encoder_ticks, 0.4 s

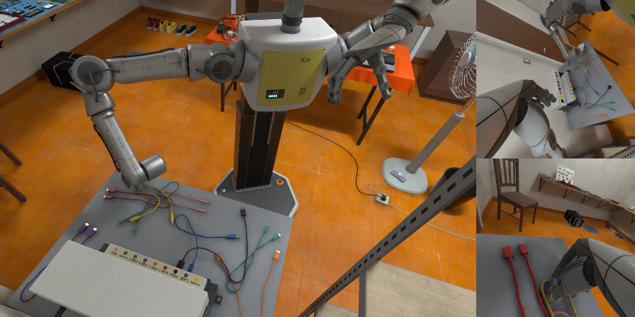R joints 6 94 -58 109 -116 78 12, 192 -610 5, 10 -22 -97, -91 -40 0, 0, tips 19 45 123, 20 56 124, 7 49 66, -11 47 59. L joints -31 146 81 125 131 -42 -26, 440 28 565, 50 0 -86, 13 99 8, 104, tips 9 10 133, 25 -112 135, 7 -113 135, -11 -113 131. Torso joints 773. Base. Camera 879 -369 923, -63 17 -76, 21 98 4
2116,3122,1393,3288,723,2936,2186,0,19,45,123,20,56,124,7,49,66,-11,47,59,1690,3714,2970,3472,3538,1572,1752,104,9,10,133,25,-112,135,7,-113,135,-11,-113,131,773,0,0,2048

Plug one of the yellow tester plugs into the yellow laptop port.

1960,3094,1594,3289,699,2989,2154,0,22,72,108,25,32,107,7,49,67,-11,47,59,1691,3715,2971,3472,3538,1572,1753,104,9,10,133,25,-112,135,7,-113,135,-11,-113,131,774,0,0,2048
